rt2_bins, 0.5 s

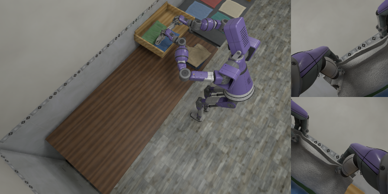R 733 -71 349, 75 16 -64, 63 14 77, 3, tips 15 37 124, 21 54 127, 5 55 126, -12 50 119. L 733 109 350, 76 -4 -65, -64 3 -76, 1, tips 20 -39 124, 25 -57 127, 4 -53 124, -12 -48 119. Base. Camera 141 1167 1583, 24 -33 -91, -79 -62 2

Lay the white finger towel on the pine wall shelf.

0 160 129 114 129 121 128 254 128 128 128 128 128 128 128 128 128 128 128 128 159 128 114 128 121 128 255 128 128 128 128 128 128 128 128 128 128 128 128 128 128 128
